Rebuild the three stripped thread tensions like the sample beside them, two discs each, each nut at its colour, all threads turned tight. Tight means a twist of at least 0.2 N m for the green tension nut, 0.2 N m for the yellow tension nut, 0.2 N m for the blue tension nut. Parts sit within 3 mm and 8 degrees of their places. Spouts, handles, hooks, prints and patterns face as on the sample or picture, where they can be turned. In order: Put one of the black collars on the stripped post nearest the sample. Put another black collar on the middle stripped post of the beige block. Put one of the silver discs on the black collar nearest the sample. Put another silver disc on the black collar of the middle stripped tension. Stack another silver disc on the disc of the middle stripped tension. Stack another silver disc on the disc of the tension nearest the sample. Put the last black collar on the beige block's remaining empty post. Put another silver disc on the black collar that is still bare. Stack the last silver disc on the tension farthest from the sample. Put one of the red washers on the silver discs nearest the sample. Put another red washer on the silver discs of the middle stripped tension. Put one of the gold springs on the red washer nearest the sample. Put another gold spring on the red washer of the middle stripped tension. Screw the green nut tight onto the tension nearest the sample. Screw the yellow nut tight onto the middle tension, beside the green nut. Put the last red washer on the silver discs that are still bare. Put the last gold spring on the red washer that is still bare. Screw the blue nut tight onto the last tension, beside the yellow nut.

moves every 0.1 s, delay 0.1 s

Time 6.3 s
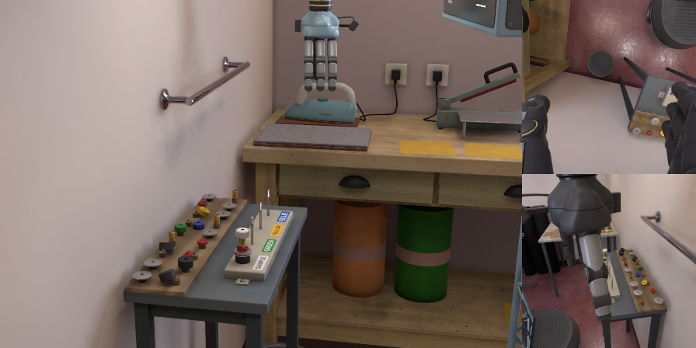C516 R538576733499600500498500400152t500408676i530590678m500590678r470590678e587419676

hold
Ri500503499r500503499
Ri500513494r500513494
Ri500520490r500520490
Ri500527483r500527483
Ri500521485r500521485
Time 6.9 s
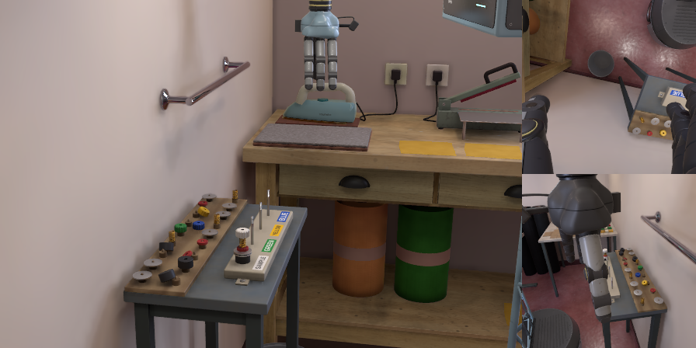C516 R538576733499600500498500400152t500407676i530611668m500590678r470611668e587419676

Ri500513490r500513490
Ri500507494r500507494
hold
Ri500501499r500501499
R498502497500502500500t500504500m500497500
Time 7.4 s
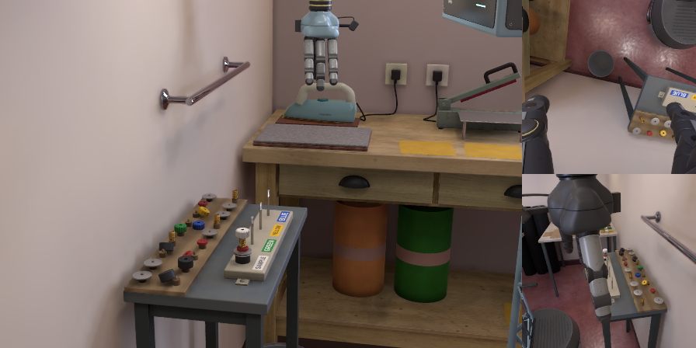C516 R538576733499600500498500400152t500407676i530624657m500590678r470624657e587419676

R496506494500505501500t500507500m500493500
R492510490499513502500t500510500m500490500
R491511487498523503500t500510499m500490499
R490511486497531504500t500509499m500490499
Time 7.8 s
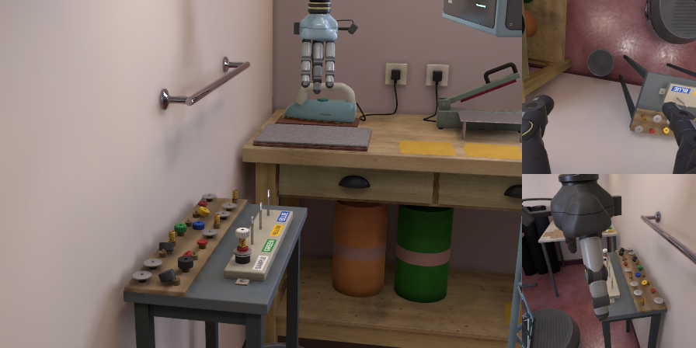C516 R536579730498600500485499401141t500416676i530625657m500581679r470625657e584419676

R491510487497534505500t500508500m500490500
R493509489496535505500t500507500m500490500
R493508490495535505500t500506500m500490500
R493507491494535504500t500507500m500489500
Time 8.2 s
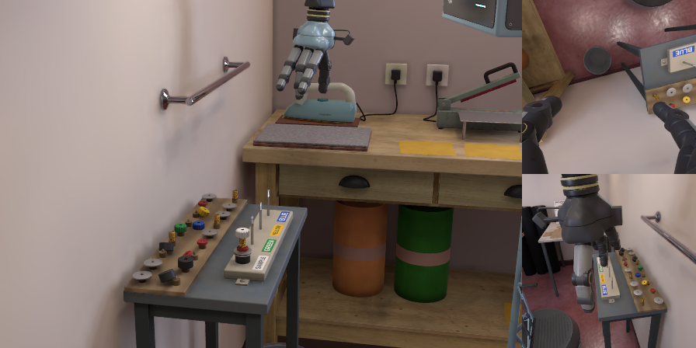C516 R532583725490599497441492420118t500426676i530625657m500568678r470625657e582420676

R494507490494535504500t500507500m500489500
R494507491493535504500t500508499m500489500
R495507491493534504500t500509500m500489500
R495507492492534504500t500509500m500489500
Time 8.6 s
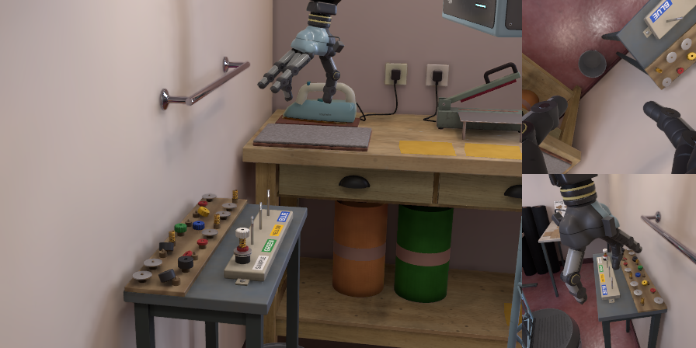C516 R529586721483598495411482459097t500434676i530625657m500554678r470625657e581421676

R495507492491534504500t500509500m500489500
R495507492490534503500t500509500m500488500
R495506492490534503500t500509500m500495500
R494507492489534503500t500509500m500495500
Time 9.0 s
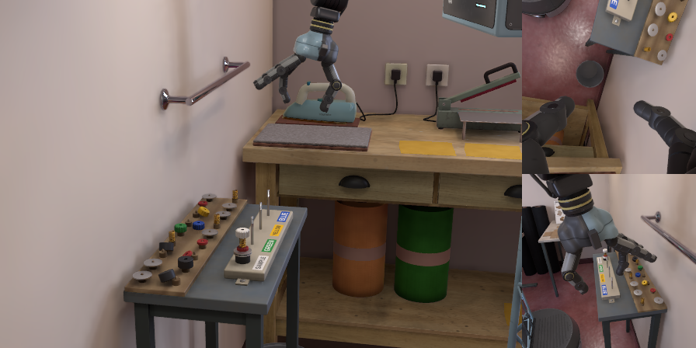C516 R527589718475597493403476508073t500444676i530625657m500541678r470625657e582423677

R495507492488533503500t500510500m500496500
R495507493488533502500t500511500e501507504
R495507493487533502500t500511500e501507504
R495508493487533502500t500507499i500497502m500487498r500497502e502508505
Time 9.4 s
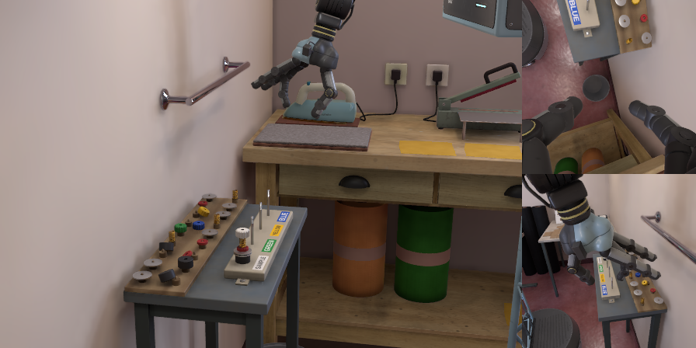C516 R525591715468594491420478556058t500455676i530625657m500537678r470625657e582426679

R496509493486532502500t500501500i500499500m500499500r500499500e505509506
R496509494486530502500t500502500i500501499r500501499e505510506
R496510495487527502500m500506501
R497510495490521501500
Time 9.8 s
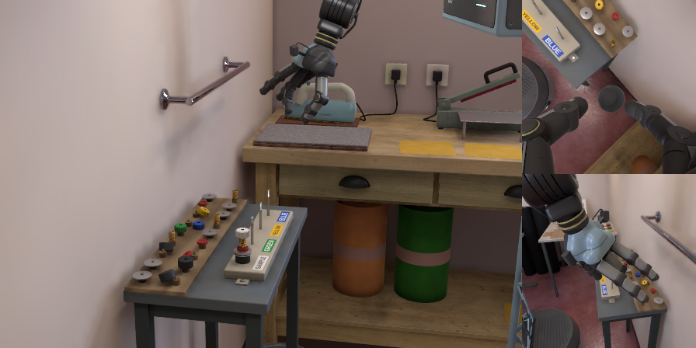C516 R523595713461591488453491588051t500460676i530624657m500534678r470624657e584430681

R499509497494513501500
R500505499497507500500
R500502499
R499500499
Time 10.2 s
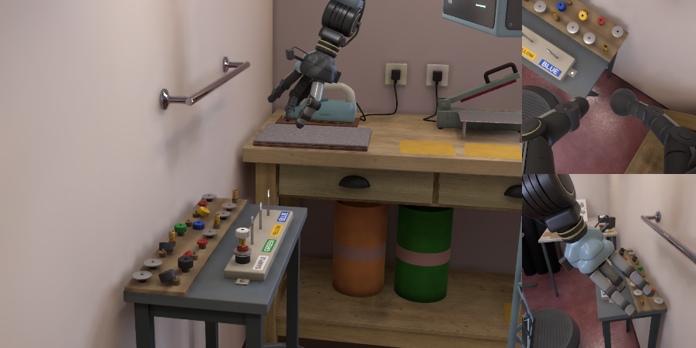C516 R522598712458590488470499595052t500461676i530625657m500536678r470625657e584432682

hold
hold
hold
R500501499
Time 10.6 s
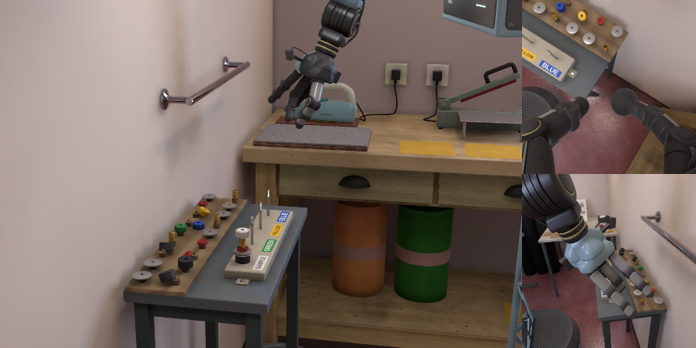C516 R522598712458590488469499595052t500461676i530625657m500536678r470625657e584432682

R501502497499500500500
R502503495498500500500e495502500
R503505494498500500500e491503499
R502506491497500499500e489503498
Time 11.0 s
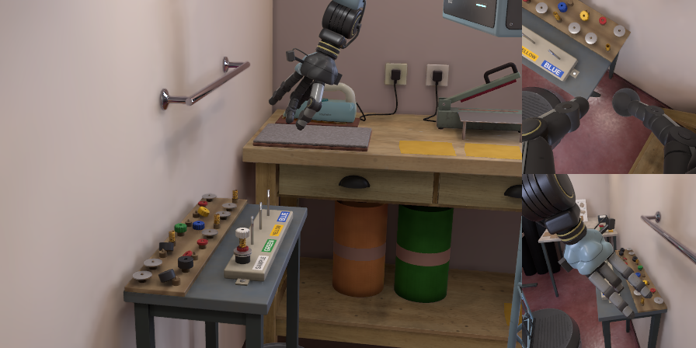C516 R523599710458590486469500595052t500461676i530625657m500536678r470625657e583433682

R504508489497500498500e487503497
R504508488496500498500e484504497
R505509487496501498500e481504496
R505509487496501499500e479504495
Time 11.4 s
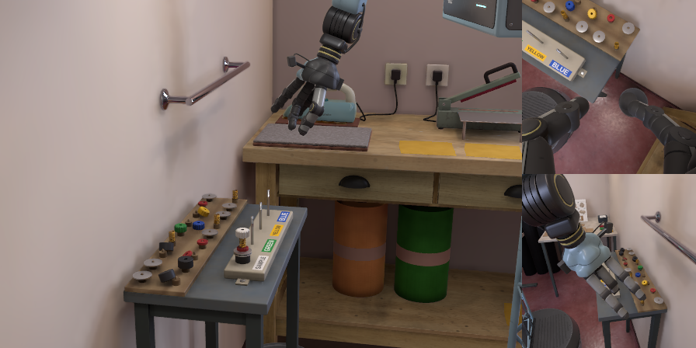C516 R525603705460590482470506595052t500461676i530625657m500536678r470625657e577434681

R506509487496501499500e476506494
R507509487495501498500e475506493
R507508487496502498500e473506491
R506508489496502498500e472506490
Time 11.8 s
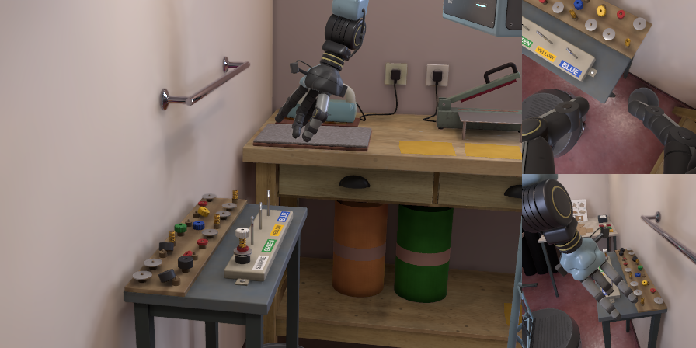C516 R527606700461589477472513595052t500461676i530625657m500536678r470625657e567436678

R505507490497502499500e470507489
R505506493497502499500e469508488
R505505495498502499500e468509487
R505504497498502499500e468510486
